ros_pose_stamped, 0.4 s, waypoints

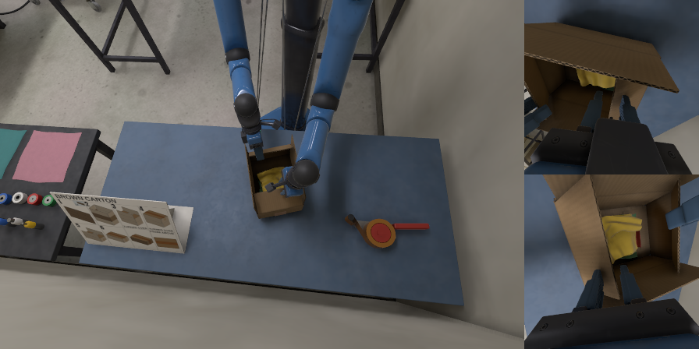R 456 96 172, 23 27 -93, 75 56 35, 31. L 535 240 170, 2 -28 -96, 80 58 -15, 32. Base. Camera 792 347 1067, -28 -21 -94, -47 88 -6
right_pose: {position: {x: 0.4557, y: 0.0957, z: 0.1725}, orientation: {x: 0.435, y: 0.882, z: 0.176, w: 0.043}}
right_gripper: {position: 0.0309}
left_pose: {position: {x: 0.5352, y: 0.2400, z: 0.1696}, orientation: {x: 0.443, y: 0.886, z: -0.120, w: 0.071}}
left_gripper: {position: 0.0321}
base: {forward: 0.0000, left: 0.0000, turn_left: 0.000}

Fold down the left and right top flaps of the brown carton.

right_pose: {position: {x: 0.4564, y: 0.1007, z: 0.1715}, orientation: {x: 0.432, y: 0.882, z: 0.182, w: 0.044}}
right_gripper: {position: 0.0304}
left_pose: {position: {x: 0.5356, y: 0.2358, z: 0.1669}, orientation: {x: 0.439, y: 0.887, z: -0.124, w: 0.072}}
left_gripper: {position: 0.0316}
